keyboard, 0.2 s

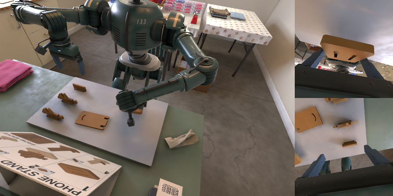R -317 418 547, 0 100 0, -96 0 29, 110. L -22 524 461, 9 76 64, -99 -1 14, 99. Base. Camera 1418, 6 73 68, 100 -9 0

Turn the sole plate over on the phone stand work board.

L> d2 f28 w2 i4 e1 l1 x10
